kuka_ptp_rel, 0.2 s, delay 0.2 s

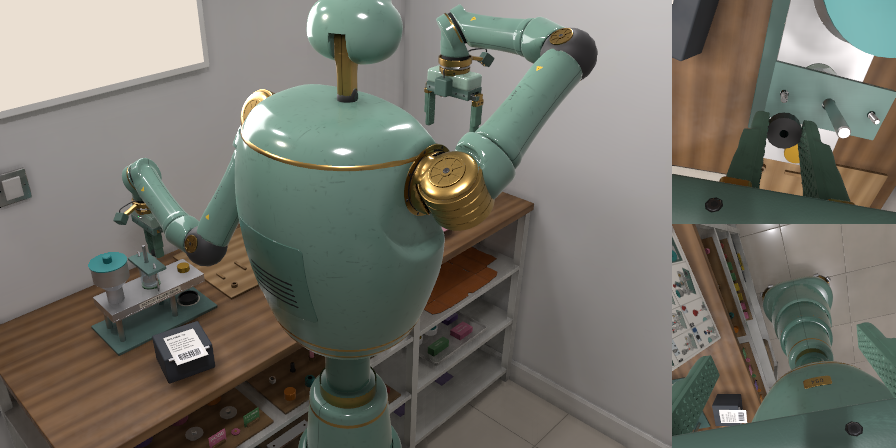R joints 124 8 -97 95 -90 104 -129, 347 26 582, 0 0 -100, 0 -100 0, 110. L joints -29 6 95 103 86 -141 150, -121 584 228, 1 0 -100, -1 100 0, 25. Torso joints 568. Base. Camera -766 -837 1113, 58 65 -48, 74 -68 -3

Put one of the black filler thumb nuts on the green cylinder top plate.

R: PTP_REL {A1 0.06, A2 0.12, A3 0.09, A4 0.28, A5 0.01, A6 -0.03, A7 0.21}
L: PTP_REL {A1 0.17, A2 -0.14, A3 0.08, A4 -0.32, A5 -0.75, A6 0.70, A7 -0.74}
L: GRIP(17.3)
